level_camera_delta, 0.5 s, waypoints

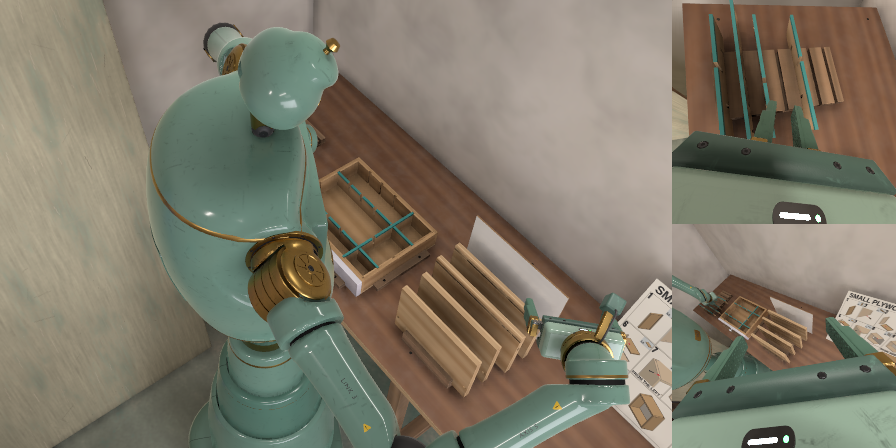R 407 996 590, 13 55 83, 99 1 -16, 110. L -80 1460 1373, -20 75 63, 95 0 31, 22. Base. Camera 1566, 3 80 60, 100 -4 0

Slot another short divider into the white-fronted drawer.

R500500500500500500500 L425517568498459500500 B500500500
